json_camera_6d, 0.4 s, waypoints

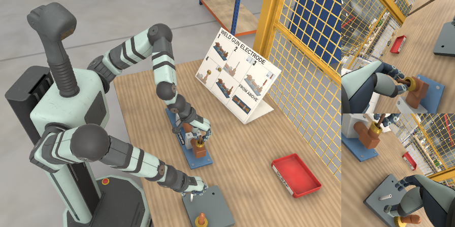R 79 284 1053, 1 69 72, 96 -22 20, 50, tips 13 8 104, 20 71 105, 5 70 105, -8 34 55. L 118 97 1156, 1 68 73, -100 -3 5, 14, tips 12 -26 105, 20 -53 105, 5 -52 105, -8 -34 56. Base. Camera 1909, -2 -68 -73
{"right": {"position": [0.079, 0.284, 1.053], "rotation": [-0.296, -0.690, 0.661, 0.955, -0.221, 0.197], "gripper": 0.050, "thumb": [0.013, 0.008, 0.104], "index": [0.020, 0.071, 0.105], "middle": [0.005, 0.070, 0.105], "ring": [-0.008, 0.034, 0.055]}, "left": {"position": [0.118, 0.097, 1.156], "rotation": [-0.058, 0.730, -0.681, -0.998, -0.035, 0.048], "gripper": 0.014, "thumb": [0.012, -0.026, 0.105], "index": [0.020, -0.053, 0.105], "middle": [0.005, -0.052, 0.105], "ring": [-0.008, -0.034, 0.056]}, "base": [0.000, 0.000, 0.000]}

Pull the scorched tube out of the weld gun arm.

{"right": {"position": [0.079, 0.284, 1.053], "rotation": [-0.297, -0.691, 0.659, 0.955, -0.231, 0.188], "gripper": 0.050, "thumb": [0.012, 0.008, 0.104], "index": [0.020, 0.070, 0.106], "middle": [0.005, 0.070, 0.105], "ring": [-0.009, 0.034, 0.055]}, "left": {"position": [0.118, 0.097, 1.156], "rotation": [-0.060, 0.729, -0.681, -0.998, -0.036, 0.049], "gripper": 0.002, "thumb": [0.012, -0.031, 0.105], "index": [0.020, -0.046, 0.105], "middle": [0.005, -0.045, 0.106], "ring": [-0.008, -0.034, 0.056]}, "base": [0.001, 0.000, 0.000]}
